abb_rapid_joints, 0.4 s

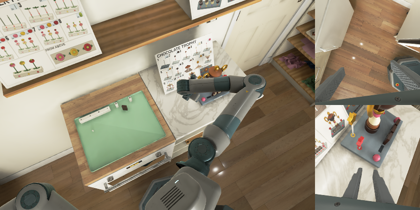R joints 83 104 -96 134 -112 102 -52, 249 -629 958, -20 -40 -90, -97 17 14, 30. L joints 99 -7 90 91 81 91 95, 559 554 1072, 0 0 -100, 0 -100 0, 128. Torso joints 734. Base. Camera 119 8 2063, 25 -38 -89, -85 -52 -2
T_ROB_R: MoveAbsJ [83.4,104.3,-96.0,133.7,-111.9,102.1,-52.0], vmax, fine, tool0;
T_ROB_R: g_MoveTo 29.9;
T_ROB_L: MoveAbsJ [99.4,-6.6,89.8,91.3,80.7,91.1,95.2], vmax, fine, tool0;
T_ROB_L: g_MoveTo 128.0;
Set_torso [733.9];
Set_base [0.0,0.0,0.0];

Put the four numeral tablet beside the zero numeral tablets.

T_ROB_R: MoveAbsJ [83.8,98.5,-92.5,134.8,-105.6,101.6,-65.2], vmax, fine, tool0;
Set_base [0.1,0.0,0.0];
